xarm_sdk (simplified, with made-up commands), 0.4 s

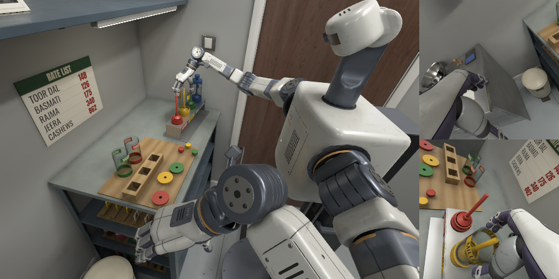R 550 -574 1076, -1 0 -100, 73 68 0, 75, tips 15 2 125, 24 92 125, 6 92 126, -10 40 65, -22 39 60. L 399 310 1185, 0 0 -100, -100 0 0, 96, tips 15 12 123, 21 -106 124, 4 -106 125, -13 -107 122, -28 -104 102. Base. Camera 350 499 1589, 2 -79 -61, -99 -9 7
right.set_servo_cartesian([550.0, -574.4, 1076.2, -179.8, -0.3, 132.8])
right.set_gripper_position(665)
right.move_thumb(15.4, 1.7, 124.6)
right.move_index(24.1, 91.8, 125.4)
right.move_middle(6.3, 91.7, 125.7)
right.move_ring(-9.6, 40.0, 65.3)
right.move_little(-21.5, 38.8, 59.5)
left.set_servo_cartesian([399.3, 309.6, 1185.3, -180.0, 0.0, -89.9])
left.set_gripper_position(850)
left.move_thumb(15.0, 12.0, 123.1)
left.move_index(21.1, -105.6, 124.2)
left.move_middle(4.0, -106.2, 125.3)
left.move_ring(-12.6, -106.9, 121.5)
left.move_little(-28.2, -104.4, 102.2)
base.move(0.0, 0.0, 0.0)

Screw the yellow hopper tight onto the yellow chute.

right.set_servo_cartesian([550.5, -572.2, 1077.3, -180.0, -0.3, 155.4])
right.set_gripper_position(548)
right.move_thumb(14.6, 8.2, 124.6)
right.move_index(24.1, 83.1, 125.4)
right.move_middle(6.3, 83.0, 125.7)
right.move_ring(-9.6, 40.3, 66.0)
right.move_little(-21.5, 38.6, 59.7)
left.set_servo_cartesian([399.9, 310.1, 1185.0, -180.0, 0.0, -89.9])
base.move(0.0, -0.1, 0.0)
